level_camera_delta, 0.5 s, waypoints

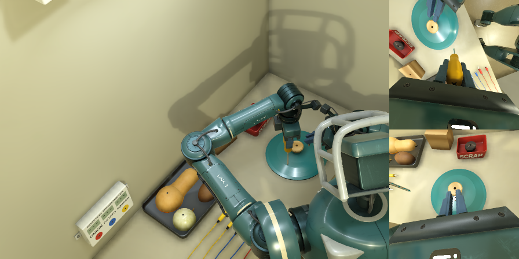R 231 1439 1053, -66 70 27, 38 0 93, 10. L 144 1311 959, 0 100 0, 8 0 -100, 27. Base. Camera 1552, -9 78 61, 99 11 0

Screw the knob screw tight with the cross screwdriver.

R484503508500500500497 L500500500500500500473
